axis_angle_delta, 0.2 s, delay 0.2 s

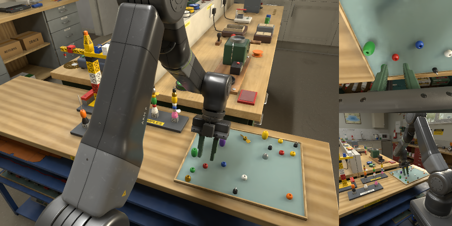R 492 0 62, -33 -8 -94, 24 -97 0, 30. Base. Camera -19 -256 624, 64 50 -58, 60 -80 -3

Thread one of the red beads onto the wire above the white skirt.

position: 0.1 0.0 -3.4
